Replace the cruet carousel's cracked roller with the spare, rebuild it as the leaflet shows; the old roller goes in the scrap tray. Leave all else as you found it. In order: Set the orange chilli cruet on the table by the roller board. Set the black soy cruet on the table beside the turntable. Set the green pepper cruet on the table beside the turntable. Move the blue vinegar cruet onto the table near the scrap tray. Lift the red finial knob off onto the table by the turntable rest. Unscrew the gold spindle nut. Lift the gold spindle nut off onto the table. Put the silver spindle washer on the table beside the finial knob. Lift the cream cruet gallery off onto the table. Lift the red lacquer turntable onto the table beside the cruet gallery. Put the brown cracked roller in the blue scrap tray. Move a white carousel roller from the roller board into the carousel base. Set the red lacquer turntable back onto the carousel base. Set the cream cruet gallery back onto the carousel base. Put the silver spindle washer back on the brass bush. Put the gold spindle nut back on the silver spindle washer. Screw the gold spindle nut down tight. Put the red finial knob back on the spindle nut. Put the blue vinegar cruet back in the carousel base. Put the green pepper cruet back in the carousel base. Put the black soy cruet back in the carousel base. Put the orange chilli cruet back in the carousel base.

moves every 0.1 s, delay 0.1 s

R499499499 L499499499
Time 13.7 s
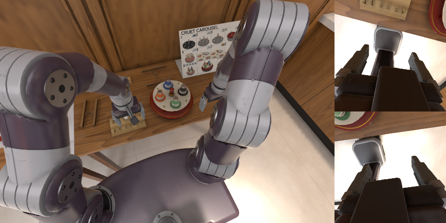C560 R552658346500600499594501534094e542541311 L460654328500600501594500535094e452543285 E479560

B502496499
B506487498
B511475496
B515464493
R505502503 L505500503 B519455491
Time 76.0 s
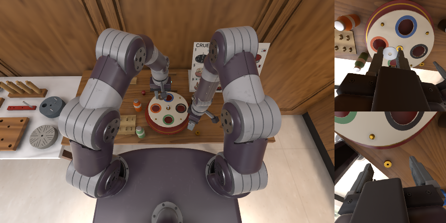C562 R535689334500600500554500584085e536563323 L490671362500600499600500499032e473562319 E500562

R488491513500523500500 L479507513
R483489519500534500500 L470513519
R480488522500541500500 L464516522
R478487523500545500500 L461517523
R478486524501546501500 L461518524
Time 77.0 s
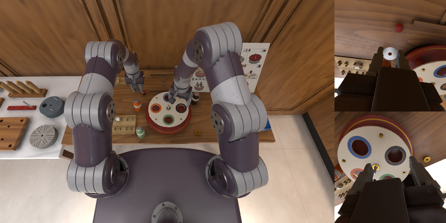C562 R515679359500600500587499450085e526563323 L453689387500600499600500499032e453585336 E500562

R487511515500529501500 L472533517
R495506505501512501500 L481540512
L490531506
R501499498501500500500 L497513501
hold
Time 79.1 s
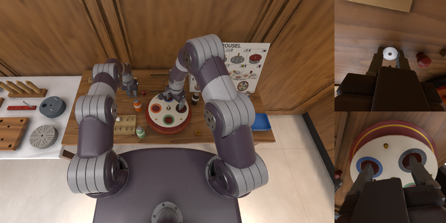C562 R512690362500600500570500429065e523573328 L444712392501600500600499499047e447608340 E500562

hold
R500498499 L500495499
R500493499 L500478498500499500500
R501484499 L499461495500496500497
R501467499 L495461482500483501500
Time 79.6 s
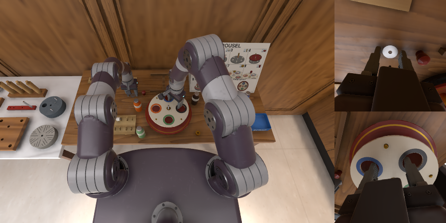C563 R512688362500600500570500429063e523571327 L443703391501600501600499502040e447599339 E500562

R503454499 L490472468499469501500
R513454498 L487484461499461500500
R525464497 L486495459499458500500
R539481498 L486502458499457500500
R548497497 L486504459499458500500
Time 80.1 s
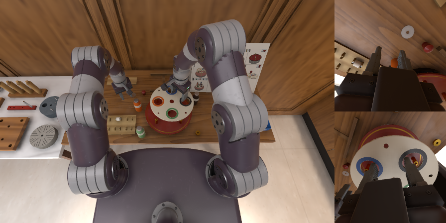C562 R520669362500600501571501429063e532557320 L437696375500600501580499560040e443582333 E500562

R552505496 L486504459499457500500
R551508496 L486504458499458500500
R550510496 L486505458499459501500
R551511495 L486504461499460501500
R551511495 L492502476500476500500
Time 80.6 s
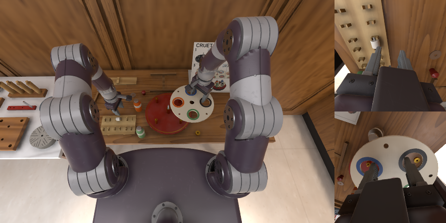C562 R547673360499600500571501429063e548558322 L429699352500600500511500599040e435577326 E500562

R552511496500500499500 L498500491500492500500
R552511496
R550511496
R549514495
R546519495
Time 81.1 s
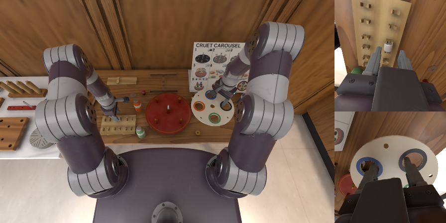C562 R574680358499600500571501429063e565564323 L427700349500600500496500600040e434577325 E500562

R537529496
R526539497
R513546498
R504545499
R500527499
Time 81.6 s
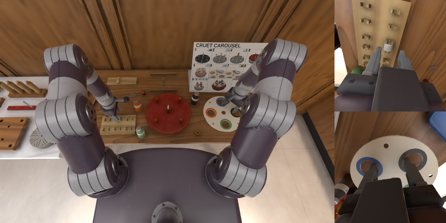C562 R588702357500600500571500429063e575582329 L427700349500600500497500600040e434577325 E500562

R499508498
hold
hold
hold
hold
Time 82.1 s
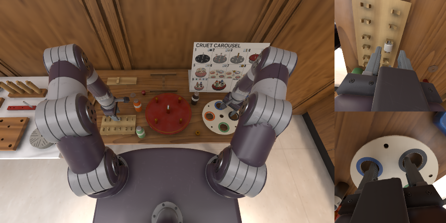C562 R588705357500600500571500429063e576584330 L427700349500600500497500600040e434577325 E500562

R499499500 L499500499
L499500499
R499498499
hold
hold
R499510499
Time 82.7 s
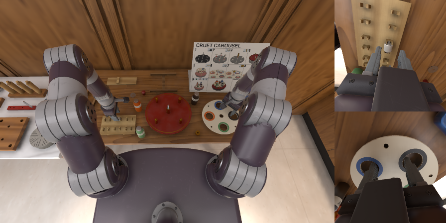C562 R588705357500600500571500429063e576584330 L427700349500600500497500600040e434577325 E500562

R499521499
R500518499
R500508499
hold
R500500498500500499523
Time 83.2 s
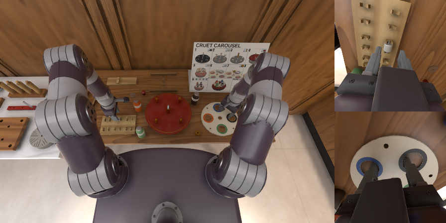C562 R588712357499600500571501429063e576591332 L427700349500600500497500600040e434577325 E500562

hold
hold
hold
R500495499
R500478499
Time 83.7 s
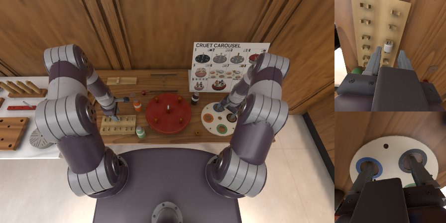C562 R588711357500600500571500429086e576590332 L427700349500600500497500600040e434577325 E500562

R497460499500500500460
R487456495500500500460
R476462492500500500468
R464473489
R456484486499500501500
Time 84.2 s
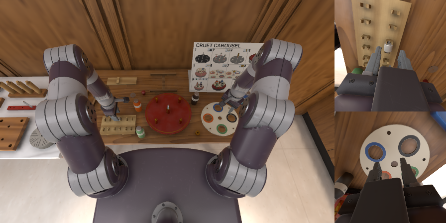C562 R581693355501600501571500429046e568572327 L427700349500600500497500600040e434577326 E500562

R453490485
R453493485
R452494485
R451495484
R452495485
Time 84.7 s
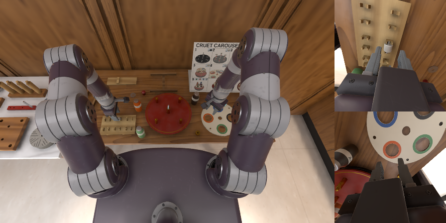C562 R555689348501600500571500429036e550565325 L427700349500600500497500600040e434577325 E500562

R452495485
R452495484
R451495484
R452495484
R455495485
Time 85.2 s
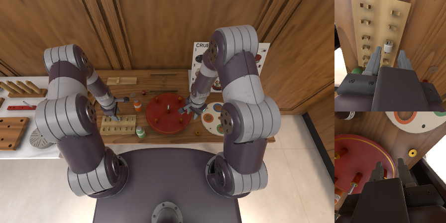C562 R527686340501600500571499429036e531562320 L427700349500600500497500600040e434577325 E500562

R473497490
R491499496
hold
hold
hold
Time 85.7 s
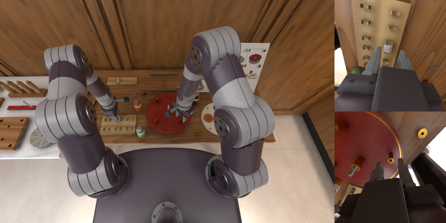C562 R520685338500600500571500429036e526561319 L427700349500600500497500600040e434577326 E500562

L500499499
R501499498
hold
hold
hold
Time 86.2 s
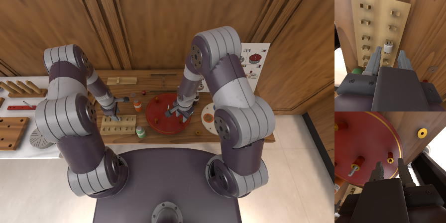C562 R520685337500600500571500429036e526561319 L427700349500600500497500600040e434577326 E500562

R501513498e499513503
R501527497
R500531498
R500529500
R501519499
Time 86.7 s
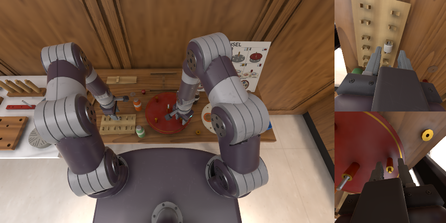C562 R520696337500600499571499429036e524571324 L427698349500600500497500600040e435576325 E500562

R501507499
R500501499
hold
hold
R501499499500500501472
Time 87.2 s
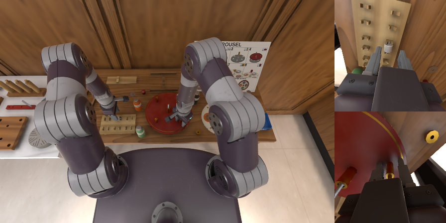C562 R520698337500600500571500429036e523573325 L427698349500600500497500600040e435576325 E500562

hold
hold
hold
R500498499
R500493499
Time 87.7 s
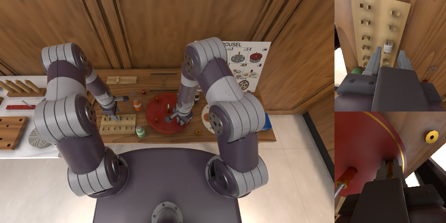C562 R520698336500600499571499429016e524572325 L427698349500600500497500600040e435576325 E500562

R500483500
R500465501
R500450500502500501500
R500443499
R501443500
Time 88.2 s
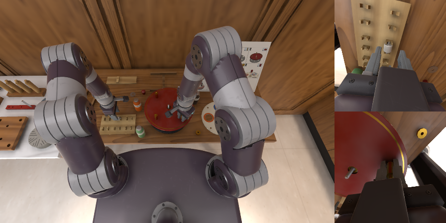C562 R520676336501600499571499430016e527556315 L427698349500600500497500600040e435576325 E500562

R509449501
R521458500
R536475499
R548493498
R554504497
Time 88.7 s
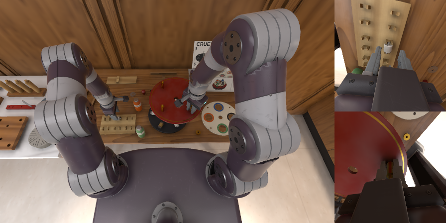C562 R535663335500600498571499430016e540544304 L427698349500600500497500600040e435576325 E500562

R553508498
R552510497
R552510496
R553509496
R553509496
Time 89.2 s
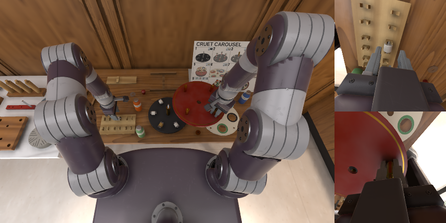C562 R566669333499600498571499430016e557548307 L427698349500600500497500600040e434576325 E500562

R552510496
R552511497
R551514497
R547520497502500499500
R535530498
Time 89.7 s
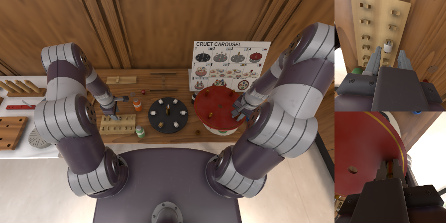C562 R592680331500600498571498429016e575556310 L427698349500600500497500600040e434576325 E500562

R522540499
R510547499
R501545499
R498527499
R498506500
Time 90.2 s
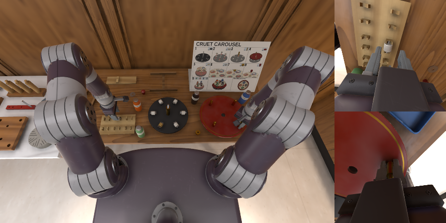C562 R596700330501600498571498430016e585576317 L427698349500600500497500600040e434576324 E500562

hold
hold
R499497500502501502500
R499498500
R499503500
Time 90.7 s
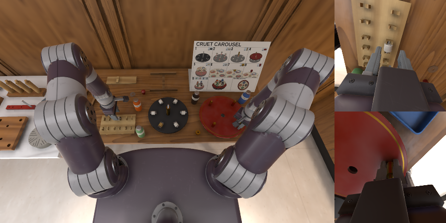C562 R596701330500600500570500429016e586576317 L427698349500600500497500600040e434576325 E500562

R499510500502499502500
R499512501
R500508501502500501500
R500501501
hold
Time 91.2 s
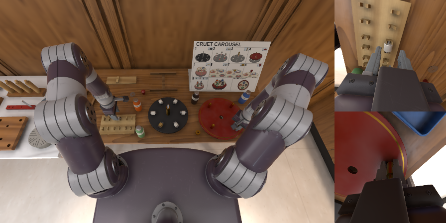C562 R596706330499600501571501429016e587581319 L427698349500600500497500600040e434576325 E500562

R500499501500500500520
hold
hold
hold
R500486500
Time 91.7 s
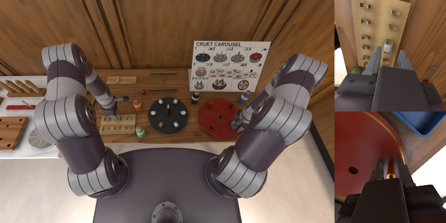C562 R596706331499600500571501429036e588581319 L427698349500600500497500600040e434576325 E500562

R500464499
R499450499
R497446499
R485454499500499500504
R467469500500498500500
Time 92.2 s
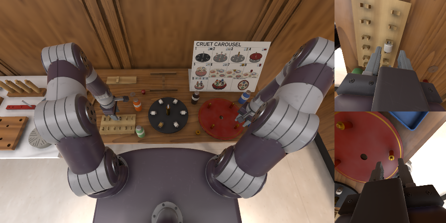C562 R594683331500600502571501430040e580560311 L427698349500600500497500600040e434576325 E500562

R453485500499497501500
R448499501499496501500
R446506501500496501500
R445508500500497501500
R445508500500497501500
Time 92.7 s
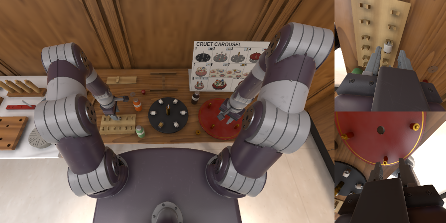C562 R567682332500600501575501434040e562557316 L427698349500600500497500600040e434576325 E500562

R445509500500496501500
R445509501500496501500
R445508501500496501500
R445507502500496501500
R445506503500496501500
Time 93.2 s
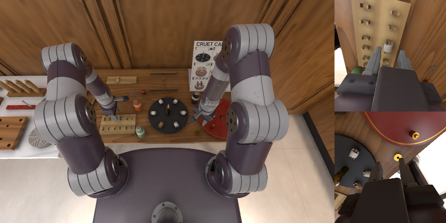C562 R538688333500600501580501440040e539562322 L427698349500600500497500600040e434576325 E500562

R445506503500496501500
R445507503500496501500
R445507503500497501500
R445507503500497500500
R445507503501496500500
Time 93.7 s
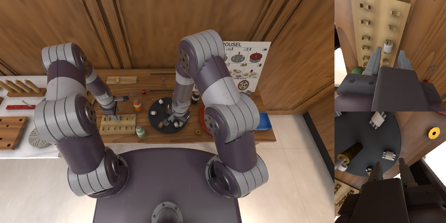C562 R506693335500600501584500446040e515567321 L427698349500600500497500600040e435576325 E500562

R445508501501496501500
R457506499500497501500
R480502499
hold
hold
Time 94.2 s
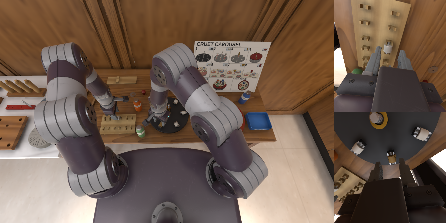C562 R492695336500600501586500449040e504572318 L428698349500600500497500600040e435576325 E500562

hold
hold
R502517497500499500500
R504531496499497500500
R503524498
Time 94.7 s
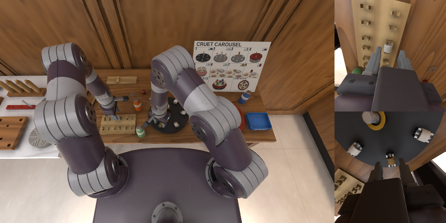C562 R492702335500600500587500450040e503578320 L427698349500600500497500600040e435576325 E500562

R501511499
hold
R501500498
hold
R501499499500500500477
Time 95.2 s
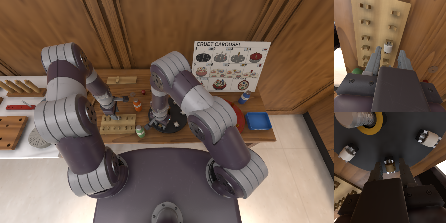C562 R492705335500600500587500451040e502581321 L427698349500600500497500600040e435576325 E500562

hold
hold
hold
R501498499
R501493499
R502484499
